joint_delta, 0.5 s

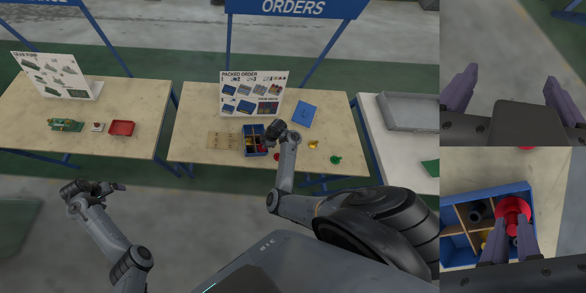R joints 5 -6 49 95 -65 -99 -46, 353 -422 114, 0 0 -100, -88 47 0, 17. L joints 21 8 21 70 -14 -93 -8, 528 418 135, 0 0 -100, 0 -100 0, 94. Torso joints 638. Base. Camera 208 -28 925, 31 -18 -93, -51 -86 0

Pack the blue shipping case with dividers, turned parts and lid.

R432609360408562644579515 B500500500
